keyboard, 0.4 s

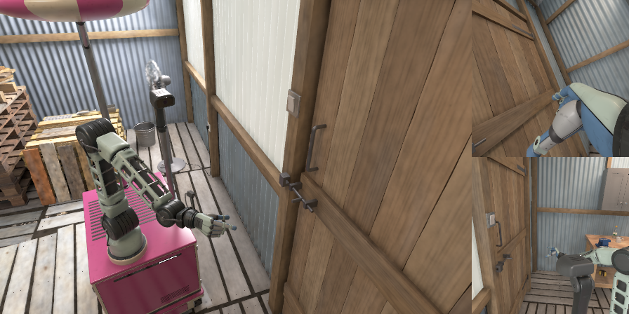R -21 655 649, 96 23 16, 25 -40 -88, 61, tips 13 -11 103, 13 89 104, 5 37 62, -9 34 56, -18 32 50. Camera 1754, 0 52 85, 100 0 0

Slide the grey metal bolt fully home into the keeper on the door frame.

> d38 f1 w37 k10 q12 j4 x1
